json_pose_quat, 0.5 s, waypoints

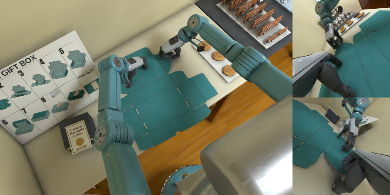R 639 -142 3, 4 10 -99, 31 94 10, 3, tips 17 21 106, 20 35 72, 6 43 75. L 629 19 16, 1 -1 -100, -37 93 -2, 92, tips 16 6 124, 21 -99 126, 4 -102 125. Base. Camera 130 179 900, 39 -14 -91, -47 -88 -6
{"right": {"position": [0.639, -0.142, 0.003], "rotation": [0.010, 0.159, 0.986, 0.051], "gripper": 0.003, "thumb": [0.017, 0.021, 0.106], "index": [0.020, 0.035, 0.072], "middle": [0.006, 0.043, 0.075]}, "left": {"position": [0.629, 0.019, 0.016], "rotation": [0.005, -0.188, 0.982, -0.007], "gripper": 0.092, "thumb": [0.016, 0.006, 0.124], "index": [0.021, -0.099, 0.126], "middle": [0.004, -0.102, 0.125]}, "base": [0.000, 0.000, 0.000]}

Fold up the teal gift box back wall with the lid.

{"right": {"position": [0.641, -0.144, -0.002], "rotation": [0.006, 0.167, 0.985, 0.044], "index": [0.019, 0.036, 0.072], "middle": [0.006, 0.044, 0.075]}, "left": {"position": [0.627, 0.021, 0.008], "rotation": [-0.002, -0.187, 0.982, 0.001], "gripper": 0.083, "thumb": [0.013, -0.003, 0.126], "index": [0.021, -0.099, 0.125], "middle": [0.004, -0.102, 0.127]}}
